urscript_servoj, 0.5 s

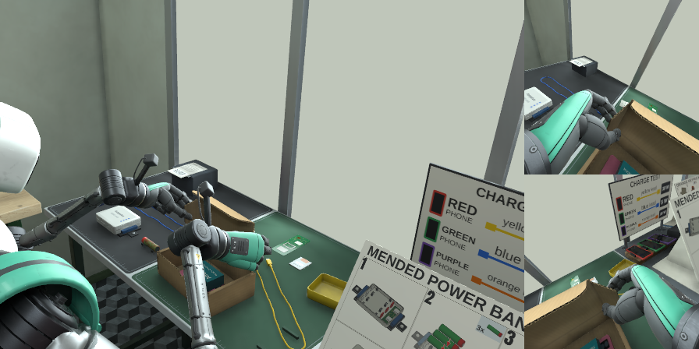R joints 44 34 -36 126 9 -88 111, 565 -106 153, 56 52 -64, 67 -74 0, 21, tips 15 29 124, 23 67 124, 7 64 125, -10 40 64, -22 39 57. L joints 39 29 -30 125 6 -88 104, 570 117 151, 57 -51 -65, -67 -74 1, 19, tips 15 -29 124, 23 -63 124, 6 -63 125, -10 -40 63, -21 -39 57. Torso joints 222. Base. Camera -108 -773 751, 67 63 -40, 70 -71 5
servoj([0.7685, 0.5884, -0.6310, 2.1958, 0.1560, -1.5340, 1.9345]) # right
rq_move(198) # right
set_thumb([0.015, 0.029, 0.124]) # right
set_index([0.023, 0.067, 0.124]) # right
set_middle([0.007, 0.064, 0.125]) # right
set_ring([-0.010, 0.040, 0.064]) # right
set_little([-0.022, 0.039, 0.057]) # right
servoj([0.6846, 0.5079, -0.5232, 2.1876, 0.1062, -1.5332, 1.8232]) # left
rq_move(204) # left
set_thumb([0.015, -0.029, 0.124]) # left
set_index([0.023, -0.063, 0.124]) # left
set_middle([0.006, -0.063, 0.125]) # left
set_ring([-0.010, -0.040, 0.063]) # left
set_little([-0.021, -0.039, 0.057]) # left
set_torso([0.222])
set_base([0.000, 0.000, 0.0000])

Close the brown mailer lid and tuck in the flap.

servoj([0.6657, 0.8247, -0.4580, 2.2044, 0.5222, -1.2207, 1.7218]) # right
rq_move(203) # right
set_thumb([0.015, 0.030, 0.124]) # right
set_index([0.023, 0.064, 0.125]) # right
set_middle([0.006, 0.064, 0.125]) # right
set_ring([-0.010, 0.040, 0.066]) # right
set_little([-0.021, 0.039, 0.059]) # right
servoj([0.5876, 0.7062, -0.3364, 2.1877, 0.4941, -1.2716, 1.5934]) # left
rq_move(208) # left
set_thumb([0.015, -0.030, 0.125]) # left
set_index([0.024, -0.063, 0.125]) # left
set_ring([-0.010, -0.040, 0.065]) # left
set_little([-0.021, -0.039, 0.059]) # left
set_base([0.000, 0.000, -0.0001])
